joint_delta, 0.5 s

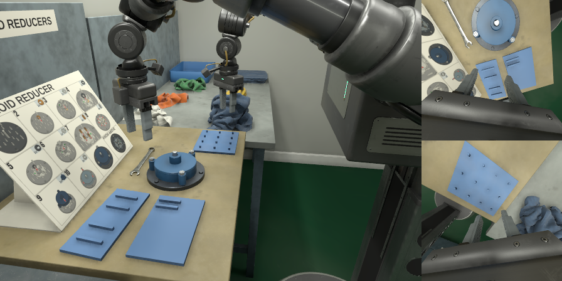R joints 116 40 -118 127 -69 9 -53, 430 -270 967, 0 0 -100, 73 -68 0, 42. L joints 119 7 -125 81 -64 33 -141, 591 123 1030, 0 0 -100, -84 55 0, 60. Torso joints 721. Base. Camera 300 713 1306, 17 -89 -43, -98 -19 0

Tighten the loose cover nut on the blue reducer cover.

R500499500500500500501501 L502516496513500495495500 B500500500
